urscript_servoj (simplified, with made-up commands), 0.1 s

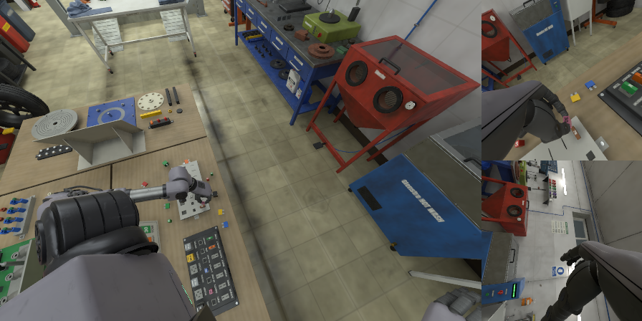R joints -11 52 135 154 46 -163, 509 -376 1269, 72 -62 -30, 67 53 52, 96, tips 15 -12 123, 26 105 124, 5 106 125, -16 106 122, -40 102 103. L joints -45 42 123 45 -51 -7, 188 342 942, -32 -7 -94, -86 45 26, 0, tips 15 -37 124, 22 -59 125, 5 -45 63, -12 -43 56, -28 -40 50. Torso joints 667. Base. Camera 201 51 1763, 31 38 -87, 78 -63 0
right: servoj([-0.1990, 0.8990, 2.3509, 2.6918, 0.8055, -2.8463])
right: rq_move(0)
right: set_thumb([0.015, -0.012, 0.123])
right: set_index([0.026, 0.105, 0.124])
right: set_middle([0.005, 0.106, 0.125])
right: set_ring([-0.016, 0.106, 0.122])
right: set_little([-0.040, 0.102, 0.103])
left: servoj([-0.7860, 0.7246, 2.1404, 0.7780, -0.8949, -0.1260])
left: rq_move(254)
left: set_thumb([0.015, -0.037, 0.124])
left: set_index([0.022, -0.059, 0.125])
left: set_middle([0.005, -0.045, 0.063])
left: set_ring([-0.012, -0.043, 0.056])
left: set_little([-0.028, -0.040, 0.050])
set_torso([0.667])
set_base([0.000, 0.000, 0.0000])

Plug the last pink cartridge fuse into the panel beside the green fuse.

left: servoj([-0.7915, 0.6683, 2.1950, 0.8040, -0.9964, -0.3018])
left: rq_move(255)
left: set_thumb([0.019, -0.053, 0.119])
left: set_index([0.021, -0.043, 0.118])
left: set_little([-0.027, -0.040, 0.051])
